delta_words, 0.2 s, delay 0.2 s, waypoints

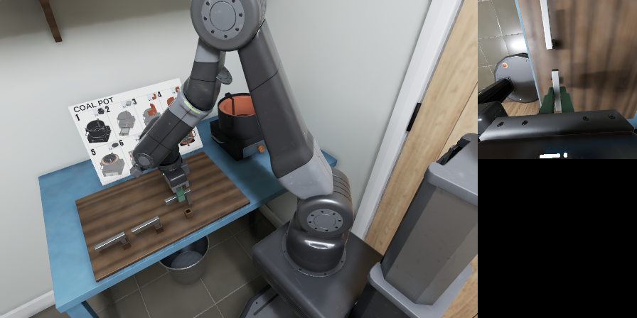R -196 605 591, 5 100 4, -53 0 85, 12. Base. Camera 1473, -2 62 78, 100 3 0

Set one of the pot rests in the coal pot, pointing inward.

R right 49 up 38 away 75 cw 5 close 12 B500500500
